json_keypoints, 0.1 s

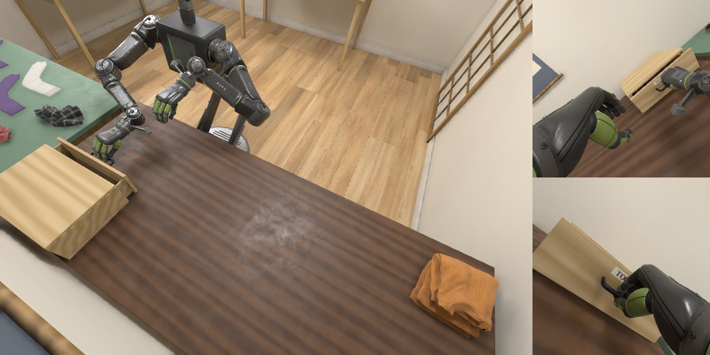R 667 4 68, 70 -4 -71, 71 3 70, 0, tips 15 41 123, 21 50 124, 3 49 124, -12 54 121, -28 52 109. L 458 205 234, 41 -7 -91, -89 17 -42, 34, tips 15 -22 124, 21 -71 125, 4 -72 125, -12 -71 121, -27 -74 109. Base. Camera 903 868 886, -51 -24 -83, -49 87 5
{"right": {"points": [582.9, 8.5, 153.6, 659.7, 3.6, 61.0, 674.0, 4.2, 74.9], "thumb": [15.2, 41.1, 123.4], "index": [21.0, 50.3, 124.1], "middle": [3.3, 49.3, 123.6], "ring": [-12.1, 54.4, 120.6], "little": [-28.2, 52.5, 109.5]}, "left": {"points": [408.1, 213.5, 343.4, 433.5, 209.7, 223.1, 481.9, 200.4, 245.8], "thumb": [15.1, -22.2, 124.3], "index": [20.8, -71.3, 125.2], "middle": [3.9, -71.6, 125.5], "ring": [-12.2, -71.4, 121.3], "little": [-27.4, -74.0, 108.9]}, "base": [0.0, 0.0, 0.000]}

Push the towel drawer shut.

{"right": {"points": [593.4, 8.0, 156.1, 670.4, 4.7, 63.5, 684.9, 5.1, 77.8], "thumb": [20.5, 79.0, 100.5], "index": [19.4, 32.0, 113.6], "middle": [4.9, 42.1, 118.7], "ring": [-11.6, 50.8, 119.0], "little": [-26.3, 49.2, 108.4]}, "left": {"points": [408.4, 213.6, 343.3, 433.8, 209.8, 223.0, 482.2, 200.5, 245.7], "thumb": [15.3, -22.1, 124.3], "middle": [3.9, -71.7, 125.5], "ring": [-12.2, -71.5, 121.3], "little": [-27.4, -74.2, 108.9]}}
